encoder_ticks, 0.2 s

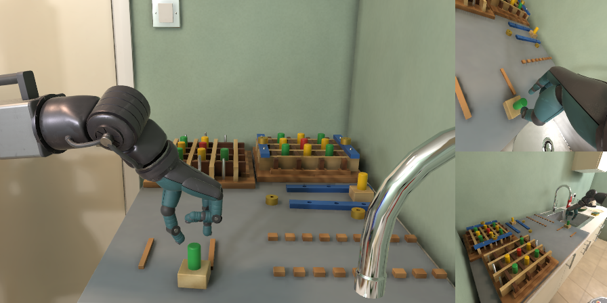R joints 30 98 127 26 -72 -47, 672 -264 1015, 0 0 -100, 97 24 0, 16, tips 15 23 122, 15 71 123, 7 36 86, -8 31 78, -18 32 70. Torso joints 629. Base. Camera 555 -880 1338, 26 92 -29, 96 -27 1
2395,3164,127,2347,1233,1518,16,15,23,122,15,71,123,7,36,86,-8,31,78,-18,32,70,629,0,0,2048

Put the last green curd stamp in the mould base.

2395,3153,126,2348,1244,1513,15,15,22,122,15,72,123,7,36,86,-9,31,77,-18,33,71,629,0,0,2048
